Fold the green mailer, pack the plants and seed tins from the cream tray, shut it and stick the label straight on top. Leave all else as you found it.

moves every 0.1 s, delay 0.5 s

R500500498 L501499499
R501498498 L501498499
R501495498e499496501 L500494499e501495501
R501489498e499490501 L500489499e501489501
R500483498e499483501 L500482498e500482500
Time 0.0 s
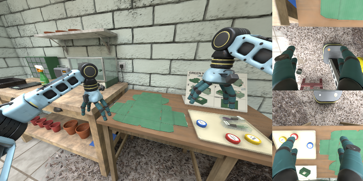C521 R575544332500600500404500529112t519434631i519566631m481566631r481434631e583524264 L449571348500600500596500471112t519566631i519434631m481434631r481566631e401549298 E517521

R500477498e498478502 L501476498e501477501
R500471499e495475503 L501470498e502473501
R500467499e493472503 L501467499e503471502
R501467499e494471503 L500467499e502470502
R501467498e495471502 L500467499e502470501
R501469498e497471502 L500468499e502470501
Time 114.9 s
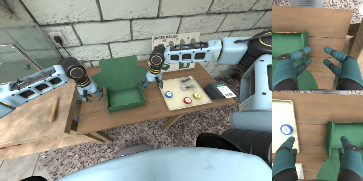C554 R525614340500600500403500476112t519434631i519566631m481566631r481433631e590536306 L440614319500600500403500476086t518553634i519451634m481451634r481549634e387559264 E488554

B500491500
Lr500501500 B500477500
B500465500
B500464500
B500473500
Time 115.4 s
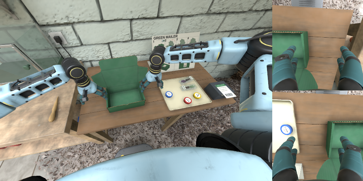C554 R525614340500600500403500476112t519434631i519566631m481566631r481433631e590536306 L440614319501600500403501476112t518566631i519434631m481435631r481566631e387559264 E488554

B500487500
hold
hold
hold
hold
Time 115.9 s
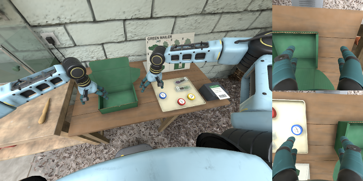C554 R524615340499600500403499476112t519434631i519566631m481566631r481433631e587536306 L439614319500600500403500476112t518566631i519434631m481435631r481566631e384559263 E488554

hold
hold
hold
hold
hold
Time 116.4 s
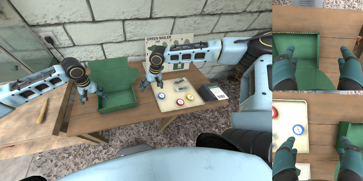C554 R525614340500600500403500476112t519434631i519566631m481566631r481433631e590536306 L440614319501600500403501476112t518566631i519434631m481435631r481566631e387559264 E488554

hold
R504500500500501500500t500501500i500499500m500499500r500502500 L500498500501502500500t500499500i500502500m500501500r500498500
R520501506500507500500t500512500i500488500m500488500r500513500 L493494504505510497500t500488500i500513500m500512500r500487500
R538502513500514500500i500488500 L485488508510520494500t500488500
R553504517500525500500t500511500i500488500m500489500r500511500 L479484511514528491500t500488500i500512500m500511500r500488500
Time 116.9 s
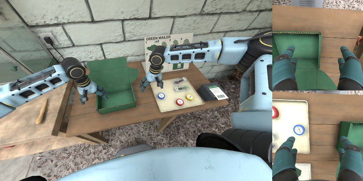C554 R525614340500600500403500476112t519434631i519566631m481566631r481433631e590536306 L440614319501600500403501476112t518566631i519434631m481435631r481566631e387559264 E488554

R559507517500534500500t500510499i500489499m500490499r500510499e530507480 L477481513516532490500t500489500i500511500m500510500r500489500
R562509516500541500500t500511500i500489500m500489500r500511500 L477481514517533490500t500488500i500512500m500510500r500488500
R562509516500544500500t500511500i500489500m500489500r500511500e527513479 L476481515518533490500t500489500i500512500m500510500r500488500
R562509517500545499500t500512500i500488500m500488500r500512500e525515479 L475482515518533490500t500489500i500511500m500510500r500489500
R562509517500544499500t500510500i500490500m500489500r500511500 L475481515518533490500t500489500i500512500m500510500r500489500
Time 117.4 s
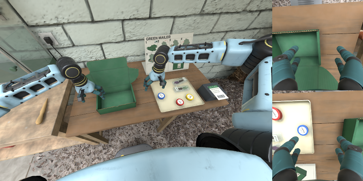C554 R536615344500600500400500494091t519447631i519553631m481555631r481446631e596537303 L436611322508599509400509498090t518553631i519447631m481446632r481553631e384559259 E488554

R563509516500544499500t500504500i500495500m500496500r500504500 L475481515518533490500t500488500i500512500m500511500r500488500
R563509516500544499500t500503500i500496500m500495500r500505500 L475481515517533490500t500488500i500512500m500511500r500488500
R563509516500545499500t500503500i500496500m500496500 L475481516517533490500t500489500i500512500m500511500r500488500
R562510516500545499500t500508499i500489499m500489499r500511499 L475481516518533490500t500495500i500505500m500512500r500495500
R562510517500545499500t500503500i500496500m500496500r500504500 L476482516518533490500t500496500i500506500m500506500r500494500
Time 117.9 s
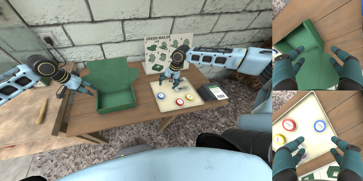C554 R561619351499600500414499551059t519463631i519538631m481539631r481461631e607542295 L427603329530592523413517545057t518536631i519463631m481460632r481538631e378558248 E488554

R559509516501542499500t500498500i500501500m500501500r500499500 L476482516518533490500m500506500e507502518
R543506511501531499500m500503500r500496500 L476482516518533490500t500496499i500506499m500505499r500494499
R524502505t500497500m500503500r500497500 L478482515517532491500t500499500i500502500m500503500r500498500
L484487510513523493500
R503499500 L491492505508513496500i500499500
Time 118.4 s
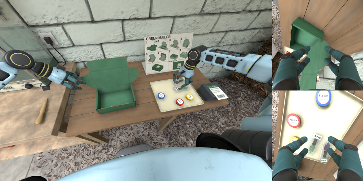C554 R586623358499600499460501592046t519469631i519531631m481532631r481469631e612546289 L417595336554581524445513582034t518524631i519475631m481474632r481526631e377559246 E488554

L497497501
R500499499
Lm500500499
hold
hold
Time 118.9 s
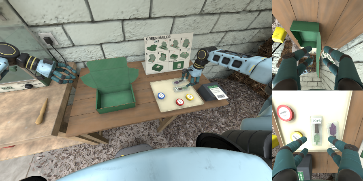C554 R594624360500600500481500598053t519465631i519535631m481535631r481465631e612547288 L411590340569571516476501597029t518523631i519477631m481477632r481523631e382560255 E488554

hold
hold
R499499499
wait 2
R498517498
R498535496
R498545496
R499543497
R499534497
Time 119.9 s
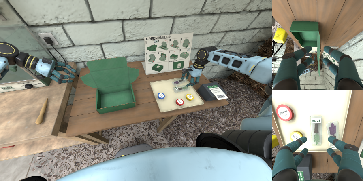C554 R594624361500600500480500598054t519465631i519535631m481535631r481465631e612547289 L411590340569570517477500597030t518523631i519477631m481477631r481523631e382560255 E488554

R500525498
R500515498
hold
hold
Rt500505500i500495500m500495500r500505500
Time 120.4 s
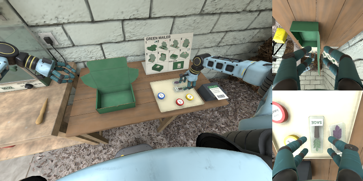C554 R594639360500600500480500598054t519465631i519535631m481535631r481465631e610551292 L411590340569571517477500597030t518523631i519477631m481477631r481523631e382560255 E488554

hold
Rt500505500i500495500m500495500r500505500
Rt500505500i500495500m500495500r500505500
Rt500505500i500495500m500495500r500505500
Rt500505500i500495500m500495500r500505500
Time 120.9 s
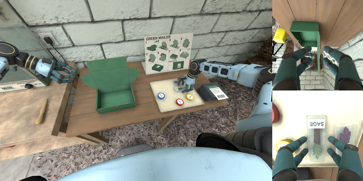C554 R594643360500600500480500598053t519466631i519534631m481535631r481466631e609553293 L411590340569571517477500597030t518523631i519477631m481477631r481523631e382560255 E488554

Rt500502499i500496499m500497499r500503499
Rt500507498i500489497m500489497r500511497
Rt500512497i500481495m500481495r500518495
Rt500514496i500479494m500479494r500521494
Rr500520494
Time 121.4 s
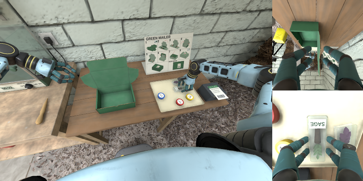C554 R594643360500600500480500598040t519472631i519528631m481528631r481472631e609553293 L411590340569570517477500597030t518523631i519477631m481477631r481523631e382560255 E488554

hold
Rt500512497
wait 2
R499477499
R497456498500499500500
R487446495500494500500
R475451491500488500500
R458464487499480500500e500488499
R444477484499473500500e495490506
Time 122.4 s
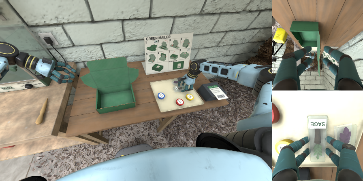C554 R593640360500600500480500598038t519473631i519528631m481528631r481473631e609552292 L411590340569571517477500597030t518523631i519477631m481477631r481523631e382560255 E488554

R434485482499468500500e490491512
R430490480499466500500e487492515
R428491479499465500500e482492520
R428491478500465500500e478492523
R428491478500465500500e473492526
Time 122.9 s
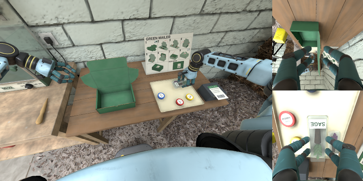C554 R580624356500600501459500591038t519473631i519528631m481528631r481473631e612548289 L411590341569570517477500597030t518523631i519477631m481477631r481523631e382560255 E488554

R428492478500466501500e471492526
R428492479499466501500
R428492480499466501500
R428493481499467501500
R428494482500469501500e452495527
